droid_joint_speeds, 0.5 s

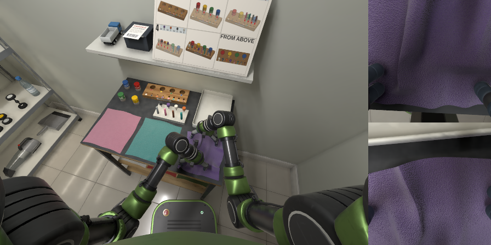R joints -8 2 108 34 -93 121, 480 -111 20, -2 -5 -100, -28 -96 5, 124, tips 0 -71 145, 12 70 146, -12 70 147. L joints -35 -5 115 39 -93 117, 336 -47 20, -1 -3 -100, -28 -96 3, 99, tips 0 59 146, 12 -57 146, -12 -58 146. Torso joints 595. Base. Head 0 57. Camera 102 0 787, 54 0 -84, 0 -100 0

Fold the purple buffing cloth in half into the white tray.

[-0.02, 0.02, -0.02, -0.01, 0.01, 0.02, 0.01, 0.000, 0.000, 0.000, 0.000, 0.000, 0.000, 0.000, 0.000, 0.000, 0.04, -0.01, 0.00, 0.01, -0.02, -0.03, 0.21, 0.000, 0.000, 0.000, 0.000, 0.000, 0.000, 0.000, 0.000, 0.000, 0.000, 0.000, 0.000, 0.000, 0.00, 0.00]
